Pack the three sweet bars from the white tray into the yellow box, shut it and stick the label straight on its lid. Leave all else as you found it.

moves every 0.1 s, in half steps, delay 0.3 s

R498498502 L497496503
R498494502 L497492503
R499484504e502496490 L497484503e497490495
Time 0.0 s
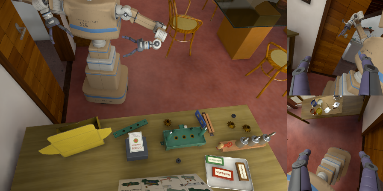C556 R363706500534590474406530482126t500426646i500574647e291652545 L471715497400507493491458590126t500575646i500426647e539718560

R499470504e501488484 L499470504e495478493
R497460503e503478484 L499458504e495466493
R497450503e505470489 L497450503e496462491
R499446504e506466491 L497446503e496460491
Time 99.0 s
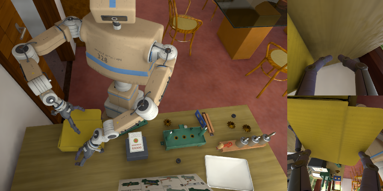C556 R418733356543590494496509600126t500426646i500573647e361657407 L418753305438569464527476407013t500515646i500486647e509677348

R502522511474500498500i500501500
R499516512472500498500
R499516512473500500500i500502500
R500516508473502500500
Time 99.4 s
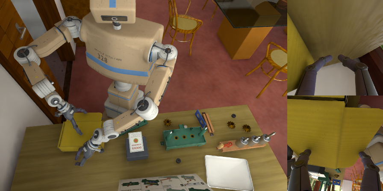C556 R418742358543590490496514599126t500426646i500573646e359664409 L418753305437569464527476407013t500516646i500485646e509677348

R501514504474502498500
R501510496472500498500i500497502
R502508490474500498500i500495502
R501506484478500499500i500494503
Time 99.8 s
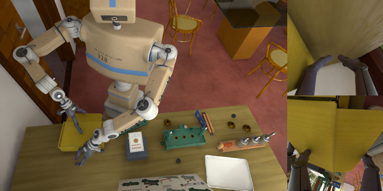C556 R418746360543585471496534594126t500426646i500577645e352669417 L418753305437569464527476407013t500516646i500485646e509677348

R503504478482500500500i500492504
R502498474484500499500i500490504
R502490474488500499500i500488505 Li500498501
R504480474i500485506
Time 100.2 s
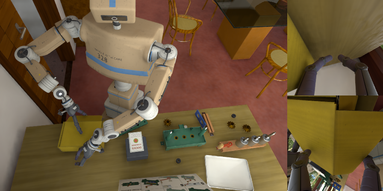C556 R418748358544580459496547588126t500426646i500579644e349675422 L418752305437569464527476407013t500516646i500485646e509677348

R503472476500500500500i500485505
R502464480506500499500i500486505 Li500498500
R503456484510500500500i500488504
R503450484512500501500i500490503
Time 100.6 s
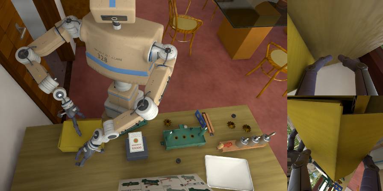C556 R418747354544577454496553585126t500426646i500578645e349676423 L418753305437569464527476407013t500516646i500485647e509677348

R503448484514500501500
R505450479512500501500e522454466
R506456473510500500500i500495502 Li500497500
R505466468i500496502
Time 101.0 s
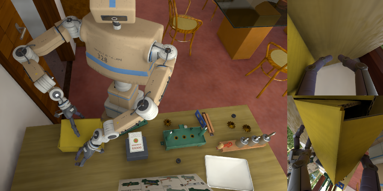C556 R418739350544580460496546589126t500426646i500570647e351670418 L418753305437569464527476407013t500516646i500486647e509677348

R505474466i500497502
R503482466i500497502
R504488470496502499500
R505492479i500496501
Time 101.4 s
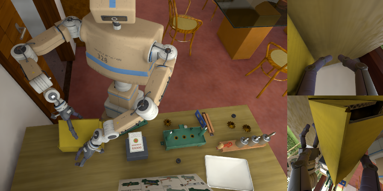C556 R419732345544583465496541591126t500426646i500570647e355662413 L418753305437569464527476407014t500516646i500485646e509677348

R503494486
Ri500496501
hold
Ri500497501
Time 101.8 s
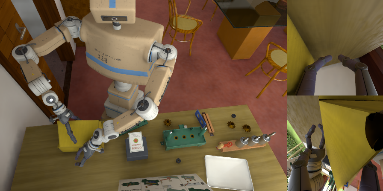C556 R419730339544582464497542591126t500426646i500572647e358661410 L418753305437569464527476407014t500516646i500485646e509677348

hold
Rt500506500i500499500
R503496505502498500500t500512500i500501500
R502496511t500511500 Li500499501
R500494527500498502500t500509499
R499492543t500506500
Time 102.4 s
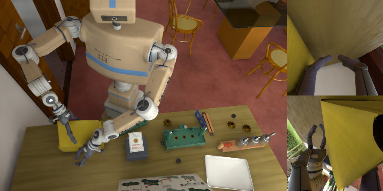C556 R419730338544582463497542591126t500428646i500572647e358661409 L418753305437569464527476407014t500516646i500484646e509677348

R499486553498500500500t500505500
R498482557t500504500
R499474553506500501500t500503500
R498468547512498501500t500503500
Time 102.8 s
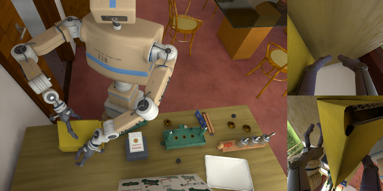C556 R419730343544583464495542591117t500441646i500575646e355661412 L418753305437569464527476407014t500516646i500484647e509677348

R501462531522498501500t500502500 Li500500499
R503460515531500501500t500503500
R502456498536500502500t500503500
R503460488538500502500t500494501i500495502
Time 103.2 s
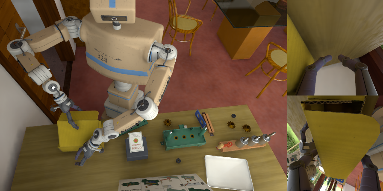C556 R418726353543583466495540592111t500445646i500573647e350658417 L418752305437569464527476407014t500516646i500484647e509677348

R504468482538500502500t500501502i500482505
R505476479536500504500t500502499i500491499e599452442
R505484485522500503500t500505499i500494498
R503490495506500501500t500503499i500498497
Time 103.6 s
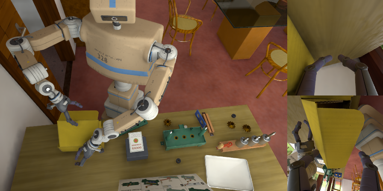C556 R418717355543590488495515599109t500447647i500572647e358649409 L418753305437569464527476407014t500516646i500485646e509677348

Rt500502500i500492499 L501496504498500500500
Rt500503500i500490499
Rt500504500i500489500
Rt500499500i500496500 Li500500501
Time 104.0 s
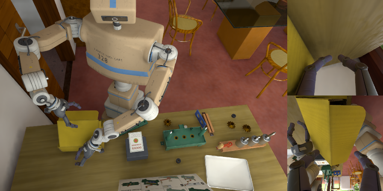C556 R419714352542591504495498600094t500450646i500560647e372642402 L418753305437569464527476407014t500516646i500485646e509677348

R501498504t500498500i500495500
Rt500499500i500496500
Rt500502500
Rt500504500i500494500
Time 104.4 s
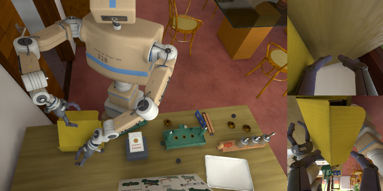C556 R418714352542591504495498600080t500453646i500549647e371642402 L418752305437569464527475407014t500516646i500485646e509677348

R501500504504500501500t500500499i500499500
R501508506516500501500t500504500i500493500 Li500501499
R501516506524500501500t500501500i500502500e576492470
R502520500518500500500i500502500e565496475
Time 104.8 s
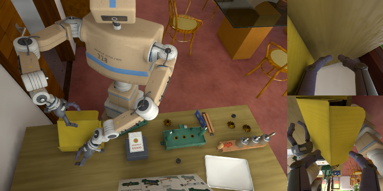C556 R418714352542591504495498600075t500453646i500545647e371642402 L418752306437569464527475407014t500516646i500485647e509677348

R500524500t500499500e532510486
R501528504496500501500e495522497 Li500499500
R499526504490500500500e475526503
R500520500490500500500
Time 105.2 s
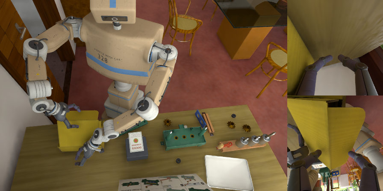C556 R418718352541590516495485599073t500455646i500544647e382641397 L418753306437569464527475407013t500516646i500486646e509677348

R501518496492500500500
R502518490494500501500 Li500499501
R501518486
R502516482t500501500i500497500
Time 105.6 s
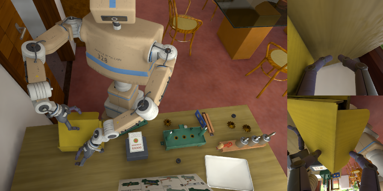C556 R418723351541590511494490599076t500454646i500547647e379645398 L418753305437569464527475407013t500516646i500486646e509677347

R503516484500502500500t500505500i500490500
R503516484t500506500i500487500
R503516486t500504500
R502516490498500500500i500489500
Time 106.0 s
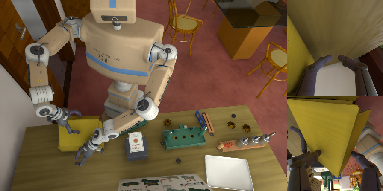C556 R418727348541591509495492600078t500455646i500550647e382648396 L418752306437569463527475407014t500516646i500485647e509677348

R500520500494500501500t500499500 Li500499499
R500522508488500499500t500498501i500493500
R499524512482500500500t500497501i500495500
R499524514478500499500t500496501i500496500 Li500499500
